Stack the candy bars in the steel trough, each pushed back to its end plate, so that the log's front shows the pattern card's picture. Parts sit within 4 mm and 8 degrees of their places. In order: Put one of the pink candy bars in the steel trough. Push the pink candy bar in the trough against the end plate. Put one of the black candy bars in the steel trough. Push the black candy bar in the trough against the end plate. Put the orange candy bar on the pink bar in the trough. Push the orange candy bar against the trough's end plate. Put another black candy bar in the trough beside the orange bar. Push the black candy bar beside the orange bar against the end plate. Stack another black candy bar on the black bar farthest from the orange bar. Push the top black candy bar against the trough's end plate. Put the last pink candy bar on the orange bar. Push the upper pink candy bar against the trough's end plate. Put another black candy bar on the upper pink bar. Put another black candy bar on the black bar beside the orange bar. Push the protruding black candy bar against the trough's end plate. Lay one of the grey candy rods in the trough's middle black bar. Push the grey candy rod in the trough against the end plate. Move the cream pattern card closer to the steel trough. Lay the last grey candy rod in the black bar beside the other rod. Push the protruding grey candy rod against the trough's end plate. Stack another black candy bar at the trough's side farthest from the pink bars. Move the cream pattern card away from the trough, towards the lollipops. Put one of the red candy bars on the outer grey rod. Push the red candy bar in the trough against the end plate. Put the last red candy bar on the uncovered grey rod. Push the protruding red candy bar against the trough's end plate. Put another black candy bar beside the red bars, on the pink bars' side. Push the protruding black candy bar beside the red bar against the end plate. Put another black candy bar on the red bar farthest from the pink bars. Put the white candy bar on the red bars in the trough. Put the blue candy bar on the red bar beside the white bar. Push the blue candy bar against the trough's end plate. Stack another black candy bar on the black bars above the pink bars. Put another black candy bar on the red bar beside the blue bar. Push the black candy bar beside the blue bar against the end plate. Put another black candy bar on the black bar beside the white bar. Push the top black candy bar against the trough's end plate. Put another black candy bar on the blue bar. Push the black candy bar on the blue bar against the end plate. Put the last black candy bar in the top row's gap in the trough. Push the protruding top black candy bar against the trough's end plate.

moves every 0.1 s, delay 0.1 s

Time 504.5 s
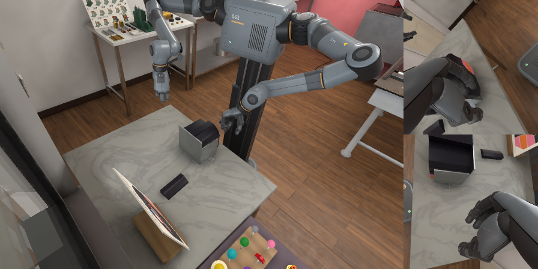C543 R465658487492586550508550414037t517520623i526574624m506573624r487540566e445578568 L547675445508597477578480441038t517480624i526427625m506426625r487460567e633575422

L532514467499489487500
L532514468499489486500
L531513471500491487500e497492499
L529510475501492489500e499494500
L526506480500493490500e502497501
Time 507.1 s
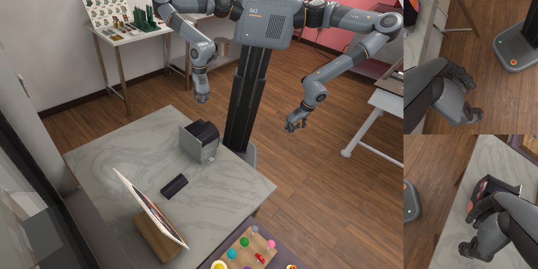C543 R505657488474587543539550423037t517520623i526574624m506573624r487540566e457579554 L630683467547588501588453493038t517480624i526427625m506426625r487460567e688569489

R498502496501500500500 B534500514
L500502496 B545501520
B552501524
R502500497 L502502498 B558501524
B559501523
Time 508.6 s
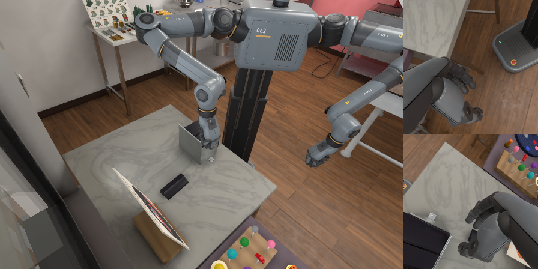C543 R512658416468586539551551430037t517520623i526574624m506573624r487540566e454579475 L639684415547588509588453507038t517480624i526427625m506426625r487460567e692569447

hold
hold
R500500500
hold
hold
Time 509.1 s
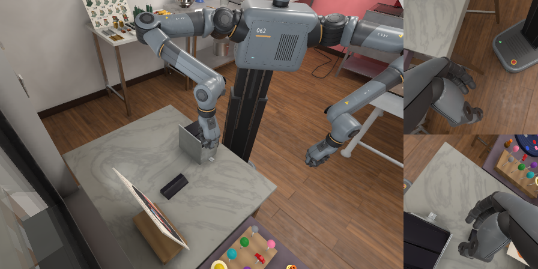C543 R512658416468586539550551430037t517520623i526574624m506573624r487540566e454579476 L639684415547588509588453507038t517480624i526427625m506426625r487460567e692569447

hold
R497501495499496499500t500494500i501506500m500506500
R493503491498492499500t500489500i501511500m500512500
R490504490497490498500t500484500i501516500m500516500
R490506491497487497500t500482500i502517500m500518500
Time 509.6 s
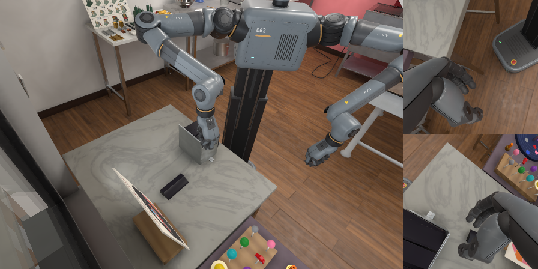C543 R511658414467587536555549433047t517515623i526579625m506579624r487540566e454578476 L639684415547588509588453507038t517480624i526427625m506426625r487460567e692569447

R490508491497485497500t500485501i501515500m500518500
R490510491496484497500t500483499i502517499m500518500
R490511491496484497500t500488498
R491512491497484496500m500506500
R491512492497484496500
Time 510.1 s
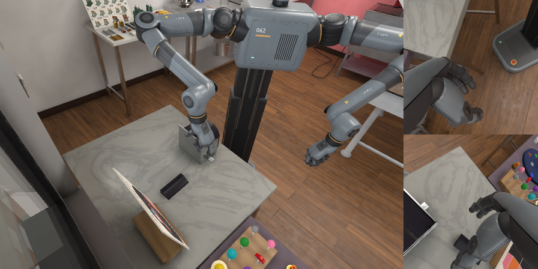C543 R505663409464591521575542448096t517490623i529605624m506606625r487540566e454579477 L639684415547588509588453507038t517480624i526427625m506426625r487460567e692569447

R491511493498484496500
R491511493498485496500
R492511493498486496500
R492511494498486497500
R492511493498486497500
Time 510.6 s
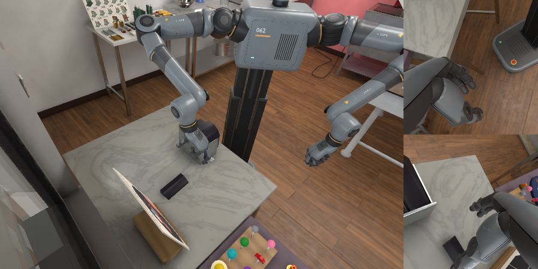C543 R500670404467594507590533472096t517487622i529607623m506607625r487540566e454581476 L639684415547588509588453507038t517480624i526427625m506426625r487460567e692569447

R492511493499486496500
R492511494500487496500
R492511494499487496500
R491512493499486496500
R491512493500485496500
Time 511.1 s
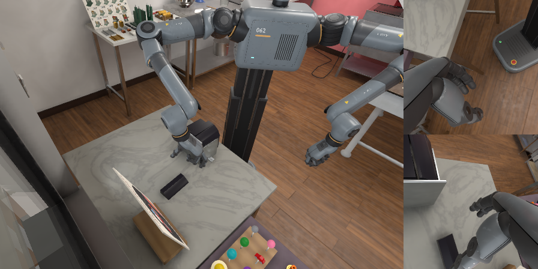C543 R496676400474596497596526496096t517487622i529607623m506607625r487540566e456586473 L639684415547588509588453507038t517480624i526427625m506426625r487460567e692569447

R491512493500485496500
R490512493500485496500
R490512493500485496500
R491513493501484496500e510512484
R491514493501483496500e512512482
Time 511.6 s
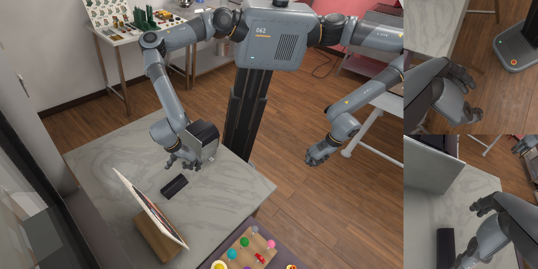C543 R491683396484598491596518523096t517487622i529607623m506607625r487540566e459593468 L639684415547588509588453507038t517480624i526427625m506426625r487460567e692569447

R491514493501483496500
R492514493502483495500
R492514494502483496500
R492514494502483497500
R493513496502483497500
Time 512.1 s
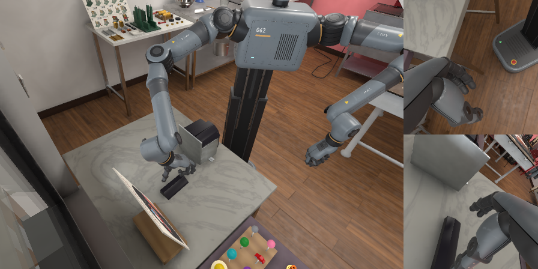C543 R486691393496600492584508554096t517487622i529607623m506607625r487540566e467601457 L639684415547588509588453507038t517480624i526427625m506426625r487460567e692569447

R496512497502485497500
R497510498502488498500
R498508499502490499500
R499503499501495499500
hold
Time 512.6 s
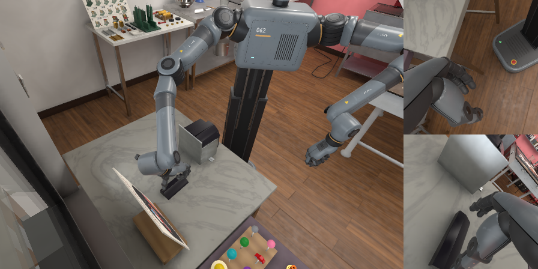C543 R484697391504600496567500574096t517487622i529607623m506607625r487540566e479607448 L639684415547588509588453507038t517480624i526427625m506426625r487460567e692569447

hold
hold
Rt500499500i500501500
Rt500493497i501508496m500504497r500500506
Rt500486493i501512493m500511493r500509528
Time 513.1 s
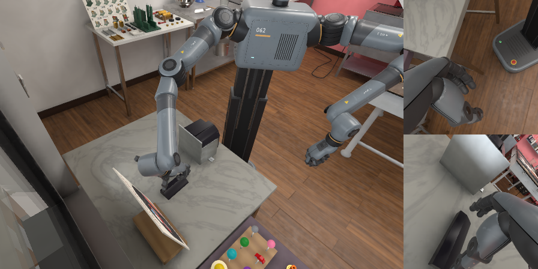C543 R484698391504600496567500575096t517487622i529607623m506607625r487540566e480607447 L639684415547588509588453507038t517480624i526427625m506426625r487460567e692569447

Rt500480488i502518488m500520487r497548547
Rt500483488i502518486m500520486r494575536
Rm500513490r493576512
Rt500495495i501507493m500506495
Rm500502498
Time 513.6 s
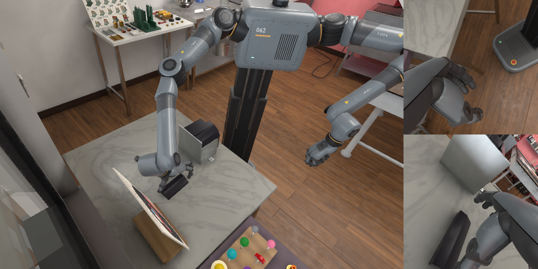C543 R484698391504600496567500575096t517465609i531627610m506629610r482607614e480607447 L639684415547588509588453507038t517480624i526427625m506426625r487460567e692569447

Rr499510494
R499505500500499500500t500504503i499494505m500495505r500501501
R498514499m500495504
R499520498500499501500t500505503i499495504m500495504
R500521498t500502501i500498501m500499500
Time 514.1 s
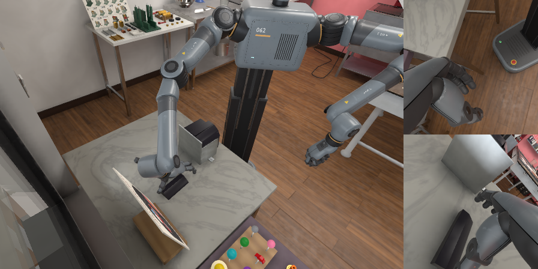C543 R484700391504600496566500575096t517466609i531625611m506627611r480626608e483609445 L639684415547588509588453507038t517480624i526427625m506426625r487460567e692569447

R499516498t500506504i500495503m500497501r501494505
R499509498t500502503i499495504m500495504r501495504
R500504501t500504505m500496504r501494504
Rt500503503i500496503m500496503r501494504
Ri499495504m500495504r501495504
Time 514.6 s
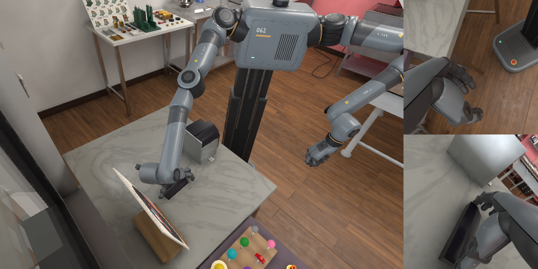C543 R484708390504600496565500576096t517471613i531619615m506622615r481620613e497612438 L639684415547588509588453507038t517480624i526427625m506426625r487460567e692569447

R499500500t500503501i499495503m500495503r501495503
Rt500502501m500496503r501494503
Rt500502500i500500499m500495503r501494503
Rt500503501m500495503
R501498498t500496498i501506496m500506496r499508495e496502503 L500499500500498500500t500505500i501495500m500495500
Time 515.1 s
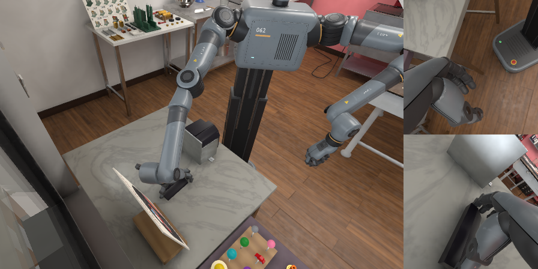C543 R483708390504600496565500576096t517476616i530615618m506616620r482611618e497612438 L639684415547588509588453507038t517480624i526427625m506426625r487460567e692569447

R504493495500501500500r499511493e487501509 L500497499499494501500t500511500i501489500m500489500
R507488492499502501500i500503498e481499509 L501494497498491502500t500516500i501484500m500485500
R509486490499503501500e485494507 L502493497497489502500t500518500i502483500m500483500
R512482487498504502500 L501493496497487502500t501515500i502483500m500482499
R516475481497507503500 L501493494497485502500t501517498i501487499m500482499
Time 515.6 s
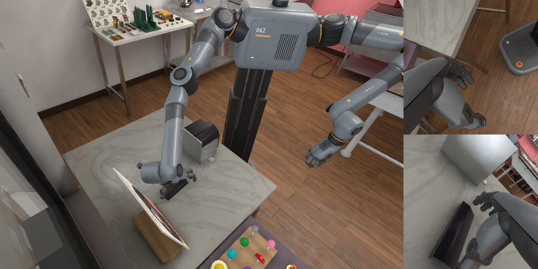C543 R486703387502600495568502574096t517475616i531620615m506621616r481620613e490612441 L639682414544589512587455519068t516495624i527411625m506411625r487460567e694568450

R517472480495510504500 L501492493496483502500t500512498i501492499
R516474483494512504500 L501491492495483502500t500508498i501494499
R513477489495513505500 L500490493495483502500
R511480493495513506500 L500489492496483501500i500497499
R509482497495513506500 L501489491496484500500
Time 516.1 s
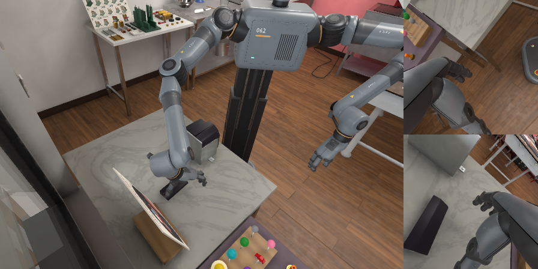C543 R494690377491599487580514559096t517476617i531620615m506622616r481621612e479607447 L639677410535592518578461549096t517512622i529395624m506393624r487460567e698568456

R509483501495513506500 L501489491495483500500
R508483503496513506500 L501487491495483501500
R508484506497513507500 L501485491495484500500
R508483507497512507500 L501485492496483499500
R508483509497512507500 L501483491496483500500
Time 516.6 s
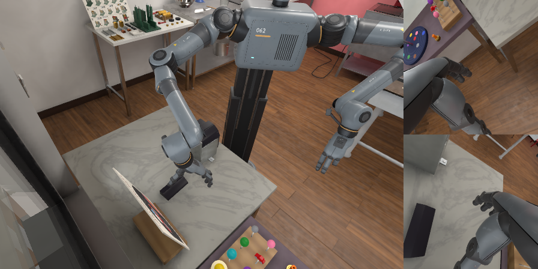C543 R498680378475595483589530535096t517476617i531620615m506622616r481621612e470602455 L639670405529594520558466574096t517513622i529394623m506393624r487460567e700567460

R508482508498512506500 L501482490496484499500
R508481509498512507500 L501482489496485499500
R507480508499512507500 L501484489496487499500
R507480508499512507500e495488502 L501487490497489499500
R507480506499511506500 L500491492498493499500
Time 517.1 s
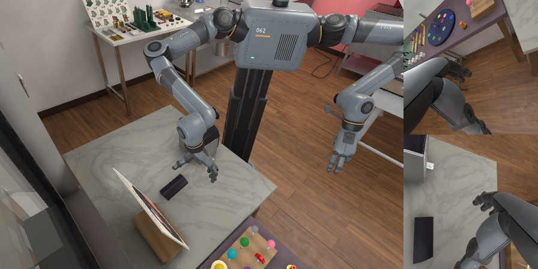C543 R502669382458590486589543513096t517476617i531620615m506622616r481621612e464597460 L640661400524595521533472590096t517513622i529394623m506393624r487460567e700565461

R505482503500509505500 L500496496500497499500
R503487501501506504500
L500500500500500500500
hold
hold
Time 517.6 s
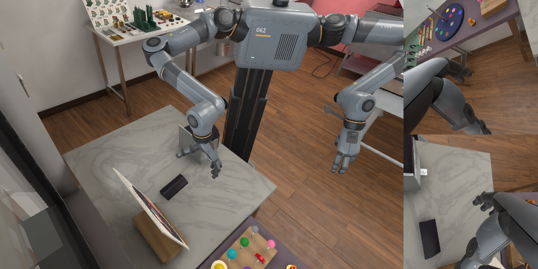C543 R504661384449586492586551500096t517476617i531620615m506622616r481621612e464594459 L640659397524595522526472593096t517513622i529394623m506393624r487460567e700565460

hold
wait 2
B500500497
B501500492
B501500484
B501500477
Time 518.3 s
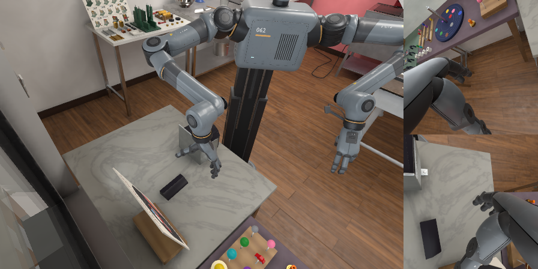C543 R503661385449586493586551500096t517476617i531620615m506622616r481621612e463594460 L639659397524595521527473592096t517513622i529394623m506393624r487460567e699565459

L498500499 B501500470
R498500501 B502500464
B502500458
B503500453
B503500448
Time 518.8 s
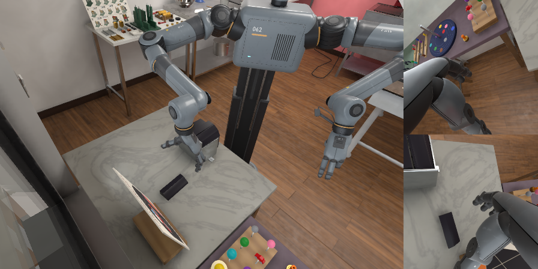C543 R488661394449586499585551490096t517476617i531620615m506622616r481621612e457594474 L624659390526595518538473589096t517513622i529394623m506393624r487460567e691565444

B503500443
B503500437
R499500501499501500500 L499500501 B504500433
B504500429
R499500501500500500500 B504500425
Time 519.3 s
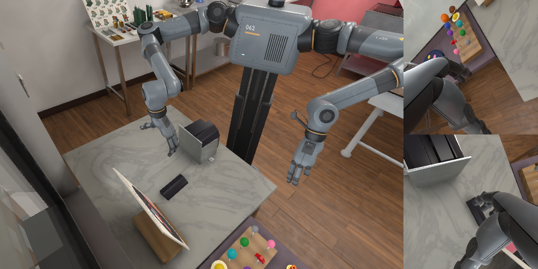C543 R463661416450586510581551470096t517476617i531620615m506622616r481621612e451594501 L595659381530595512557473578096t517513622i529394623m506393624r487460567e672565419

L499499500 B504500423
B505500420
B505500419
B504500416
L500500501 B504500416
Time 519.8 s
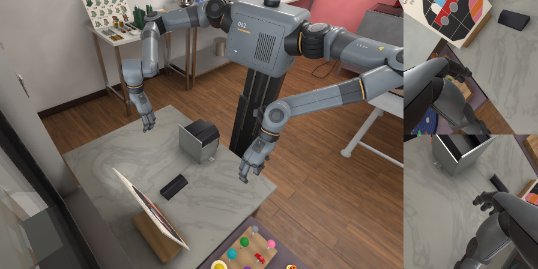C543 R438662453455586525568551448096t517476617i531620615m506622616r481621612e452593537 L554659380532595503577473558096t517513622i529394623m506393624r487460567e639565393

R501499501 B505499415
B505499417
B504499418
B504499420
B504499422
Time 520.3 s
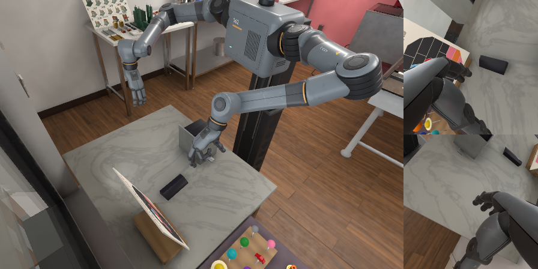C543 R426662499465586538548551429096t517476617i531620615m506622616r481621612e466593574 L512659393531595492591472530096t517513622i529394623m506393624r487460567e598565378

B504499424
B504500427
B504500431
B504500436
L501500499 B503500441
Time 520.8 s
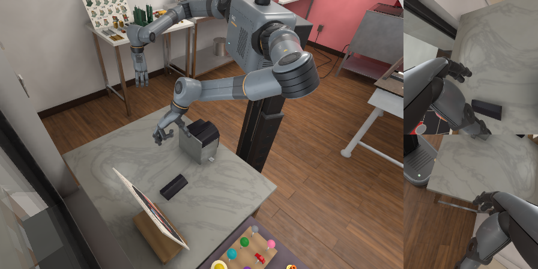C543 R427661541477586546526551418096t517476617i531620615m506622616r481621612e487593602 L480659415528595484596472503096t517513622i529394623m506393624r487460567e558565377

B503500447
R501499499 B503500452
B502500457
R499500499 B502500463
B502500469
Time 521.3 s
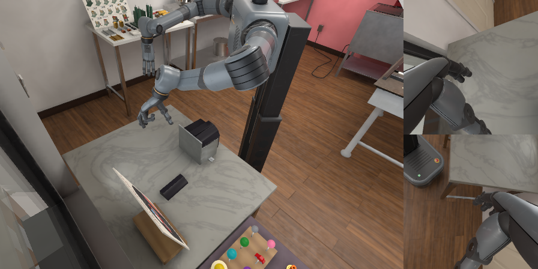C543 R436661569487586550509551414096t517476617i531620615m506622616r481621612e506593617 L462659435524595479595472484096t517513622i529394623m506393624r487460567e531565382

B501500476
R500500499 L500500499 B501500482
L501500498 B501500489
L501500498
R500499499
